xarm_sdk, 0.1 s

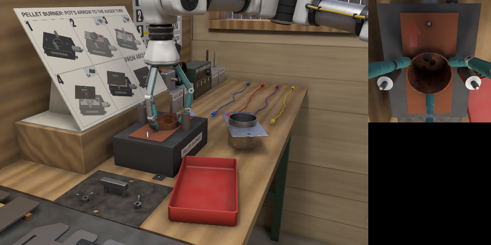R 612 -40 952, -1 0 -100, -91 42 1, 70, tips 0 -42 199, 35 21 199, -35 21 199. Base. Camera 168 625 1236, 47 -81 -34, -87 -50 0
arm.set_servo_cartesian([611.6, -39.6, 952.0, 179.7, -0.1, -114.6])
arm.set_gripper_position(340)
arm.move_thumb(0.0, -41.9, 198.8)
arm.move_index(35.3, 21.2, 199.1)
arm.move_middle(-35.2, 21.2, 198.9)
base.move(0.0, 0.0, 0.0)

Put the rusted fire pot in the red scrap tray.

arm.set_servo_cartesian([612.0, -38.9, 968.7, 179.8, 0.0, -114.6])
arm.set_gripper_position(267)
arm.move_thumb(0.0, -21.5, 195.3)
arm.move_index(10.6, 5.2, 193.0)
arm.move_middle(-11.1, 5.3, 192.9)
